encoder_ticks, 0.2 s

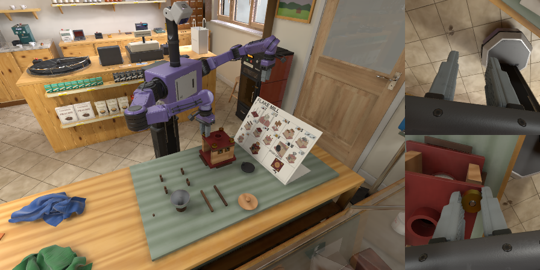R joints 98 57 86 130 61 108 137, 375 -158 160, 0 0 -100, -99 13 0, 25. L joints 119 66 84 96 -21 -141 -103, 480 361 323, 0 0 -100, -16 -99 0, 36. Torso joints 792. Base. Camera 894 -909 816, -47 66 -59, 82 58 -1
3163,2692,3027,3532,2738,3279,3604,25,3408,2800,2998,3137,1806,449,872,36,792,0,0,2048

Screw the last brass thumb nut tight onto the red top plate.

3162,2692,3028,3532,2737,3279,3614,36,3407,2800,2998,3136,1806,449,872,36,792,0,0,2048
